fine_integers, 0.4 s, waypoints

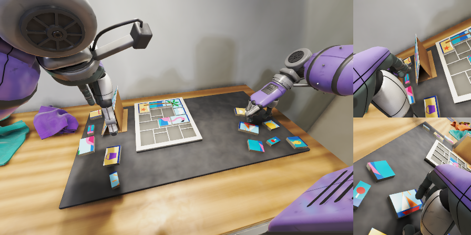R 417 -498 40, -2 4 -100, 16 99 4, 30, tips 15 16 107, 16 78 107, 6 44 74, -10 41 66. L 484 -31 206, 0 0 -100, -100 0 0, 96, tips 15 12 123, 21 -106 124, 4 -106 125, -13 -107 122. Base. Head -28 40. Camera 191 -41 404, 67 -37 -64, -48 -88 0
41700,-49758,3951,-2521,-31049,-608,3035,1533,1553,10725,1593,7784,10743,640,4392,7375,-970,4068,6579,48365,-3138,20585,22205,-22209,10,9600,1508,1201,12308,2107,-10568,12422,400,-10623,12529,-1251,-10687,12155,0,0,0,-4967,6981

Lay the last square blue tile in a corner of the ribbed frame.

38709,-55047,3087,-2171,-31337,-468,3055,1539,1558,10728,1582,7796,10746,642,4393,7386,-968,4068,6589,48401,-3143,20539,22204,-22215,6,9600,1508,1201,12308,2107,-10568,12422,400,-10623,12529,-1251,-10687,12155,-3,-16,1,-5029,6980
